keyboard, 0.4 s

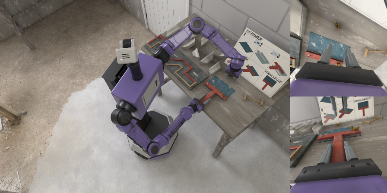R 242 1399 731, 77 17 62, 63 0 -78, 37. L 418 1331 837, 0 100 0, 77 0 -64, 43. Base. Camera 2266, -13 87 48, 99 14 0

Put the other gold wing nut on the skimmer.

R> x37 L> d13 f4 w26 q16
